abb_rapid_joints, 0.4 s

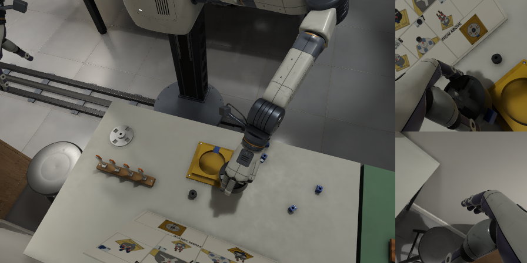R joints 96 58 -68 112 -107 91 -129, 541 -253 290, 0 0 -100, 100 0 0, 96, tips 15 -12 123, 21 106 124, 4 106 125, -13 107 122, -28 104 102. L joints -51 114 31 94 101 -29 10, 586 417 95, 0 -6 -100, -98 18 -1, 85, tips 14 4 125, 24 -98 127, 5 -94 125, -10 -42 56, -22 -41 52. Torso joints 627. Camera 850 448 834, -44 -21 -87, -32 94 -7
T_ROB_R: MoveAbsJ [96.0,58.2,-68.3,112.3,-106.5,91.1,-129.1], vmax, fine, tool0;
T_ROB_R: g_MoveTo 96.0;
T_ROB_R: Set_thumb [14.9,-12.0,123.1];
T_ROB_R: Set_index [21.1,105.6,124.2];
T_ROB_R: Set_middle [3.9,106.3,125.3];
T_ROB_R: Set_ring [-12.5,106.7,121.6];
T_ROB_R: Set_little [-28.1,104.4,102.2];
T_ROB_L: MoveAbsJ [-51.0,114.1,31.0,94.1,100.8,-29.4,10.4], vmax, fine, tool0;
T_ROB_L: g_MoveTo 84.9;
T_ROB_L: Set_thumb [14.3,4.2,125.1];
T_ROB_L: Set_index [23.9,-97.6,126.7];
T_ROB_L: Set_middle [5.3,-93.8,125.4];
T_ROB_L: Set_ring [-9.8,-42.2,56.4];
T_ROB_L: Set_little [-21.9,-41.4,51.5];
Set_torso [627.0];

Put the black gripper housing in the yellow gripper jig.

T_ROB_R: MoveAbsJ [96.0,58.3,-68.3,112.3,-106.5,91.1,-129.1], vmax, fine, tool0;
T_ROB_L: MoveAbsJ [-53.7,112.1,35.5,100.0,118.4,-31.9,-19.1], vmax, fine, tool0;
T_ROB_L: g_MoveTo 70.2;
T_ROB_L: Set_thumb [14.1,-13.6,127.6];
T_ROB_L: Set_index [22.9,-94.6,127.7];
T_ROB_L: Set_middle [6.3,-82.8,125.4];
T_ROB_L: Set_ring [-10.8,-43.2,55.4];
T_ROB_L: Set_little [-21.9,-41.4,50.5];
